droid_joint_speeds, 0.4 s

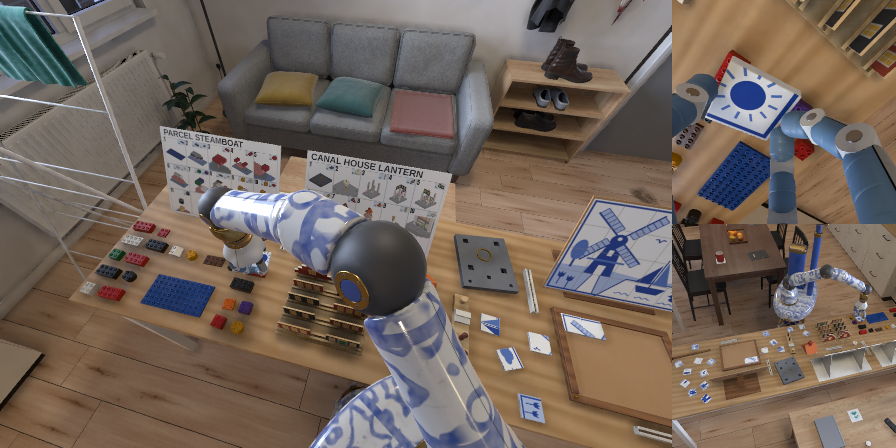R joints -75 47 24 74 -22 61 -117, 74 572 168, 3 3 -100, -77 -63 -4, 33, tips 0 -58 148, 5 4 145, -9 3 147. Torso joints 534. Base. Head 45 54. Camera -8 204 789, 42 42 -81, 71 -71 0

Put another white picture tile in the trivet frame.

[0.00, -0.01, 0.00, 0.02, 0.00, -0.01, 0.00, 0.87, 0.000, 0.000, 0.000, 0.000, 0.000, 0.000, 0.000, 0.000, 0.000, 0.000, 0.058, -0.078, 0.005, 0.00, 0.00]
